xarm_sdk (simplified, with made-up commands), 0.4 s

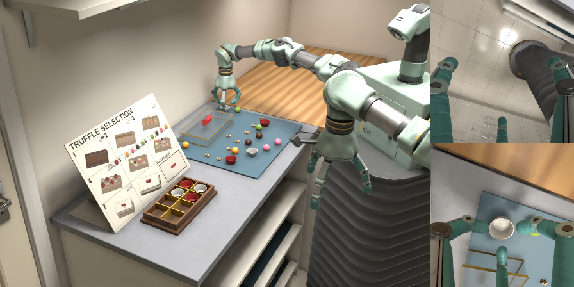R 211 -818 888, 0 0 -100, -44 90 0, 46, tips 0 -31 133, 27 15 132, -27 15 133. L 409 192 1158, 0 0 -100, 0 -100 0, 142, tips 0 82 147, 71 -41 147, -71 -41 147. Base. Camera 1008 903 1786, -35 -79 -50, -92 40 0
right.set_servo_cartesian([211.1, -817.9, 888.0, 179.8, 0.1, -153.6])
right.set_gripper_position(275)
right.move_thumb(0.0, -31.0, 132.7)
right.move_index(27.0, 15.5, 132.1)
right.move_middle(-26.9, 15.3, 132.6)
left.set_servo_cartesian([409.3, 192.3, 1158.1, -180.0, 0.1, 0.0])
left.set_gripper_position(850)
left.move_thumb(0.0, 82.0, 146.6)
left.move_index(71.1, -41.1, 146.5)
left.move_middle(-71.1, -41.0, 146.5)
base.move(0.0, 0.0, 0.0)

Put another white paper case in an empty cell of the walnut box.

right.set_servo_cartesian([212.1, -818.0, 875.1, 180.1, 0.4, -152.6])
right.set_gripper_position(267)
right.move_thumb(0.0, -29.6, 132.7)
right.move_index(25.5, 14.5, 132.6)
right.move_middle(-24.9, 14.4, 132.6)
left.set_servo_cartesian([409.5, 192.0, 1158.0, -180.0, 0.0, 0.0])
base.move(0.1, 0.1, 0.0)
